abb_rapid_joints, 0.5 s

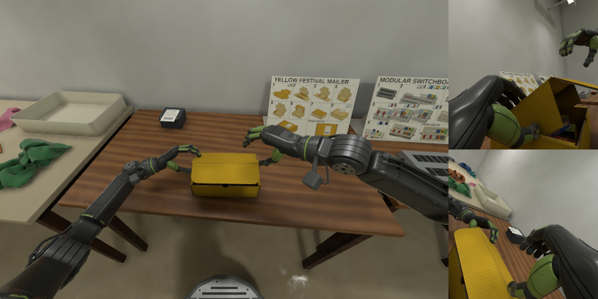R joints 51 61 -50 131 60 -38 23, 436 -90 238, 32 42 -85, 58 63 52, 56, tips 14 11 125, 21 82 125, 4 82 126, -13 83 122, -28 85 109. L joints 28 31 -28 69 139 -62 -67, 511 114 105, -5 -91 -42, -56 37 -74, 46, tips 22 -21 124, 21 -82 126, 4 -82 125, -13 -80 122, -27 -78 109. Torso joints 395. Base. Head 0 45. Camera 101 0 587, 71 0 -71, 0 -100 0
T_ROB_R: MoveAbsJ [50.5,61.1,-50.0,131.4,59.9,-38.3,22.6], vmax, fine, tool0;
T_ROB_R: g_MoveTo 56.1;
T_ROB_R: Set_thumb [14.5,11.2,124.6];
T_ROB_R: Set_index [21.2,82.2,125.1];
T_ROB_R: Set_middle [3.6,82.4,125.6];
T_ROB_R: Set_ring [-12.5,82.6,121.5];
T_ROB_R: Set_little [-27.5,85.0,109.0];
T_ROB_L: MoveAbsJ [28.3,31.5,-28.5,69.3,139.2,-62.0,-66.8], vmax, fine, tool0;
T_ROB_L: g_MoveTo 45.6;
T_ROB_L: Set_thumb [21.6,-21.4,123.9];
T_ROB_L: Set_index [21.3,-81.8,125.7];
T_ROB_L: Set_middle [4.1,-82.0,125.5];
T_ROB_L: Set_ring [-12.7,-79.6,122.1];
T_ROB_L: Set_little [-27.0,-77.8,108.9];
Set_torso [395.4];
Set_base [0.0,0.0,0.0];
Set_head [0.0,45.0];

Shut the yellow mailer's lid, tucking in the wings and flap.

T_ROB_R: MoveAbsJ [54.4,32.5,-53.6,137.7,19.4,-87.6,54.8], vmax, fine, tool0;
T_ROB_R: g_MoveTo 56.4;
T_ROB_R: Set_thumb [14.5,11.1,124.6];
T_ROB_R: Set_index [21.1,82.7,125.2];
T_ROB_R: Set_middle [3.7,82.6,125.6];
T_ROB_R: Set_ring [-12.5,82.4,121.5];
T_ROB_R: Set_little [-27.4,84.3,109.0];
T_ROB_L: MoveAbsJ [28.0,31.0,-28.5,68.7,139.0,-62.0,-67.5], vmax, fine, tool0;
T_ROB_L: g_MoveTo 53.7;
T_ROB_L: Set_thumb [14.8,-11.3,124.8];
T_ROB_L: Set_index [21.1,-78.9,125.7];
T_ROB_L: Set_middle [4.1,-80.6,125.3];
T_ROB_L: Set_ring [-12.7,-78.6,121.1];
T_ROB_L: Set_little [-27.1,-77.8,108.8];
Set_base [0.0,-0.1,0.0];
